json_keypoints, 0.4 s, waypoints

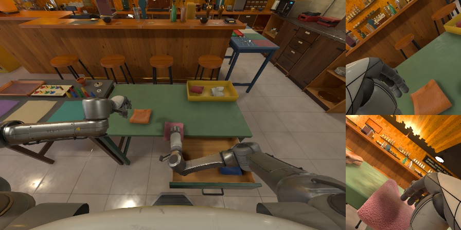R 539 -5 806, 63 -1 -77, 77 0 63, 80, tips 11 2 133, 25 99 135, 6 99 135, -12 100 131. L 560 254 1033, 18 -1 -98, -98 1 -18, 42, tips 14 -22 134, 25 -79 135, 7 -80 135, -11 -80 131. Base. Head 0 50. Camera 132 2 1515, 64 0 -77, 0 -100 0
{"right": {"points": [463.5, -3.8, 898.9, 500.5, -4.4, 774.2, 578.2, -4.9, 837.7], "thumb": [10.7, 2.4, 133.4], "index": [25.0, 98.7, 135.5], "middle": [6.1, 99.3, 135.1], "ring": [-11.7, 99.9, 131.2]}, "left": {"points": [538.2, 255.3, 1150.5, 529.6, 254.5, 1026.9, 590.5, 253.9, 1038.2], "thumb": [13.8, -21.6, 134.2], "index": [24.7, -79.4, 135.4], "middle": [6.8, -80.1, 135.1], "ring": [-11.4, -80.3, 131.3]}, "base": [0.0, 0.0, 0.000], "head": [-0.002, 0.871]}

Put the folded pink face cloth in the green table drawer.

{"right": {"points": [469.7, -4.7, 898.3, 516.1, -5.1, 778.3, 584.7, -5.6, 840.7], "thumb": [10.8, 10.0, 134.4], "index": [25.0, 95.6, 135.4], "middle": [6.1, 96.4, 135.1], "ring": [-11.7, 93.0, 131.2]}, "left": {"points": [537.9, 255.3, 1150.7, 529.3, 254.4, 1027.0, 590.3, 253.8, 1038.3], "thumb": [13.5, -21.8, 134.0], "index": [24.7, -80.0, 135.4], "middle": [6.8, -79.4, 135.1]}}
